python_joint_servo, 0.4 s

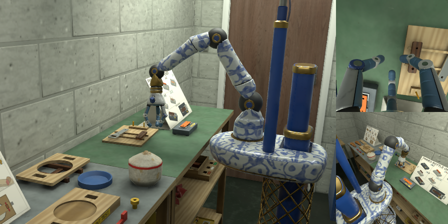R joints -5 25 9 103 11 56 24, 478 148 88, -10 21 -97, 95 -28 -16, 40, tips 0 -28 147, 24 14 147, -24 14 147. Torso joints 513. Base. Camera -245 1772 619, 36 -90 -26, -92 -38 3
arm.servo_j([-0.079, 0.442, 0.165, 1.796, 0.198, 0.969, 0.419])
arm.gripper.move(0.040)
arm.move_thumb(0.000, -0.028, 0.147)
arm.move_index(0.024, 0.014, 0.147)
arm.move_middle(-0.024, 0.014, 0.147)
torso.move(0.513)
base.move(0.000, 0.000, 0.000)

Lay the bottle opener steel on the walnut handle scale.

arm.servo_j([-0.092, 0.640, 0.079, 1.501, 0.394, 1.125, 0.907])
arm.move_index(0.025, 0.014, 0.147)
